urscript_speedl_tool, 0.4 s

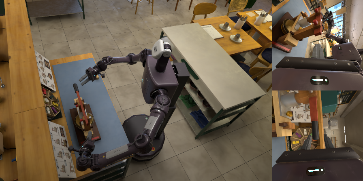R -261 1157 928, -65 15 -74, -16 -99 -7, 41. L -141 1170 522, 4 25 97, 46 -87 20, 0. Base. Camera 1490, 11 79 61, 99 -13 0

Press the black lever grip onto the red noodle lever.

speedl(in_tool([-0.050, 0.050, -0.192, 0.00, 0.00, 0.00]), a=5) # right
rq_move(159) # right
speedl(in_tool([-0.046, 0.051, -0.138, 0.00, 0.00, 0.00]), a=5) # left
rq_move(255) # left
set_base([0.000, 0.000, 0.000])
